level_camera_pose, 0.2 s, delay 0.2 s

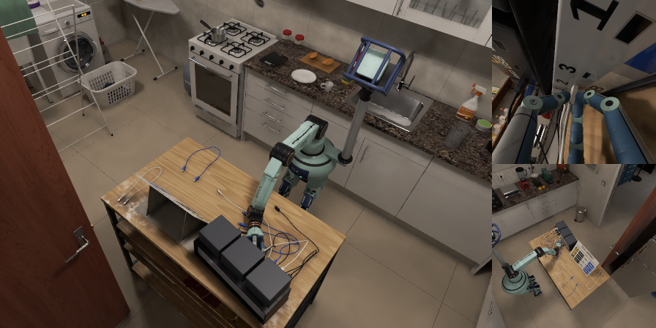R 141 1519 843, 0 2 -100, 17 99 2, 5, tips 0 -14 146, 9 5 146, -2 7 142. Base. Camera 1574, 4 72 69, 100 -6 0
R535880461500502400517599502005t500500500i500500500m500500500 B500500500

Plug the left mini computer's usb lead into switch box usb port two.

R536880461500502400517599502040t500480500i517510500m478509503
